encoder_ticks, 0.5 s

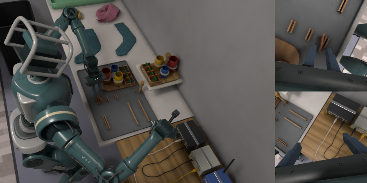R joints 63 61 -27 91 -92 101 -20, 506 -365 279, 35 36 -86, 70 -71 -1, 110. L joints 107 47 -125 134 -101 46 10, 330 104 68, 8 -33 -94, -97 -23 0, 26. Torso joints 337. Base. Camera 28 -872 1369, 32 54 -78, 92 -38 11
2765,2737,1746,3088,1004,3197,1817,110,3267,2580,630,3568,902,2576,2165,26,337,0,0,2048

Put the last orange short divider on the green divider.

2765,2738,1746,3088,1004,3198,1817,110,3228,2572,618,3555,849,2560,2185,26,337,0,0,2048
